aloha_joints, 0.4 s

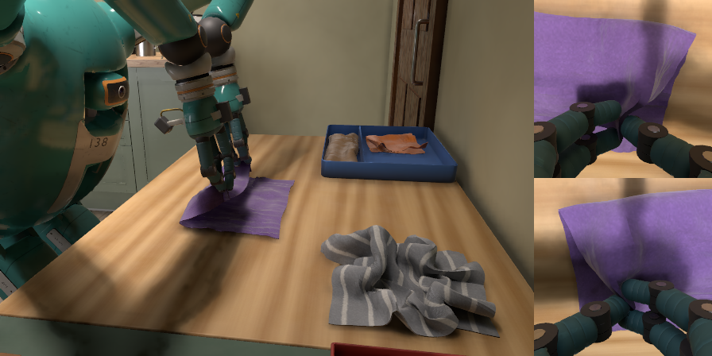R joints 133 71 -110 135 79 -63 2, 425 -160 65, 22 0 -98, -1 100 0, 0, tips 0 -4 141, 12 7 144, -12 2 143. L joints 140 40 -108 119 89 -60 17, 424 1 66, 22 0 -97, -1 100 0, 0, tips 0 6 143, 12 -9 145, -12 -8 145. Torso joints 372. Base. Camera 626 -845 318, -17 93 -32, 98 18 -1
[2.452, 0.691, -1.885, 2.074, 1.551, -1.056, 0.301, 0.00, 0.000, 0.006, 0.143, 0.012, -0.009, 0.145, -0.012, -0.008, 0.145, 2.329, 1.243, -1.923, 2.351, 1.386, -1.098, 0.033, 0.00, 0.000, -0.004, 0.141, 0.012, 0.007, 0.144, -0.012, 0.002, 0.143, 0.372, 0.000, 0.000, 0.000]

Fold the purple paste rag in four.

[2.435, 0.677, -1.912, 2.013, 1.467, -1.048, 0.295, 0.00, 0.000, -0.018, 0.127, 0.012, 0.014, 0.133, -0.012, 0.013, 0.134, 2.320, 1.225, -1.952, 2.283, 1.302, -1.060, 0.025, 0.00, 0.000, 0.017, 0.127, 0.012, -0.012, 0.134, -0.012, -0.013, 0.135, 0.371, 0.000, 0.000, 0.000]
